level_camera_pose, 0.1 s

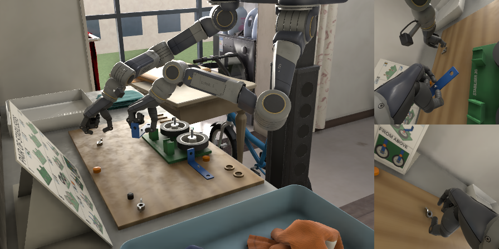R -339 499 1191, 0 100 0, -96 0 -28, 19, tips 16 23 107, 17 71 108, 6 44 74, -10 40 66, -21 39 59. L -163 447 1063, -10 98 -17, 94 3 -35, 11, tips 17 -29 107, 18 -64 107, 6 -45 63, -10 -42 56, -22 -41 51. Base. Camera 555, -1 37 93, 100 3 0
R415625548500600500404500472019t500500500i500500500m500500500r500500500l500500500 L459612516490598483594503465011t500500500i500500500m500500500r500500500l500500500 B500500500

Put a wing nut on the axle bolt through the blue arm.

Rt500501500i500501500 L462610525488598486585503448000t501487494i502512494l501500500
